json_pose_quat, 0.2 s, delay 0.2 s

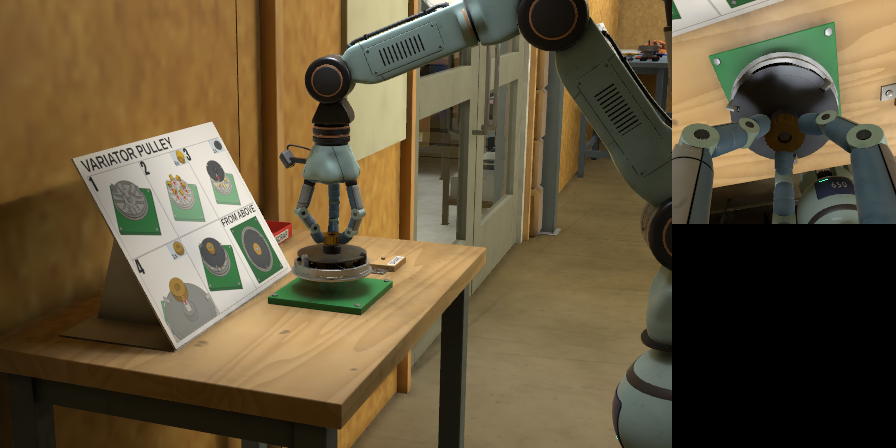R 495 109 106, 0 -1 -100, -66 -75 1, 29, tips 0 -22 146, 20 11 146, -19 11 146. Base. Camera -123 1498 486, 39 -89 -23, -92 -40 0
{"arm": {"position": [0.495, 0.109, 0.106], "rotation": [0.003, 0.936, -0.351, 0.002], "gripper": 0.029, "thumb": [0.000, -0.022, 0.146], "index": [0.020, 0.011, 0.146], "middle": [-0.019, 0.011, 0.146]}, "base": [0.000, 0.000, 0.000]}

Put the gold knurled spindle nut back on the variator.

{"arm": {"position": [0.495, 0.109, 0.105], "rotation": [0.002, 0.887, -0.462, 0.001], "gripper": 0.031, "thumb": [0.000, -0.024, 0.146], "index": [0.022, 0.012, 0.146], "middle": [-0.022, 0.012, 0.146]}}
